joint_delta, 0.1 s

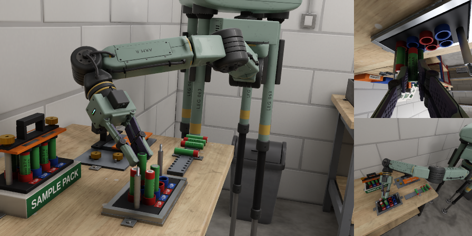R joints 22 107 110 63 112 103 66, 784 -395 892, 63 46 -63, -59 81 0, 17. Torso joints 580. Base. Camera 1518 -432 1165, -96 15 -25, 14 99 6

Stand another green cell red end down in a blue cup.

R501498501502500500496493 B500500500
